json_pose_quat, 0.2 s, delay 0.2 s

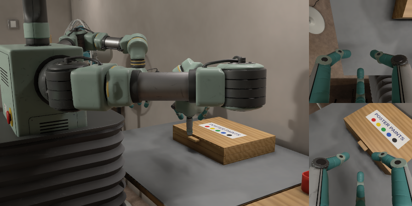R 481 -63 140, 41 53 -74, 45 -82 -34, 56, tips 0 -36 147, 31 19 147, -31 18 147. L 460 268 139, 0 0 -100, 50 -87 0, 50, tips 0 33 146, 28 -16 147, -29 -17 147. Base. Camera -166 -958 451, 48 85 -22, 87 -50 -1
{"right": {"position": [0.481, -0.063, 0.140], "rotation": [0.236, -0.916, -0.178, -0.269], "gripper": 0.056, "thumb": [0.000, -0.036, 0.147], "index": [0.031, 0.019, 0.147], "middle": [-0.031, 0.018, 0.147]}, "left": {"position": [0.460, 0.268, 0.139], "rotation": [0.002, 0.966, 0.257, 0.001], "gripper": 0.050, "thumb": [0.000, 0.033, 0.146], "index": [0.028, -0.016, 0.147], "middle": [-0.029, -0.017, 0.147]}, "base": [0.000, 0.000, 0.000]}

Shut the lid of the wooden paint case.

{"done": true}
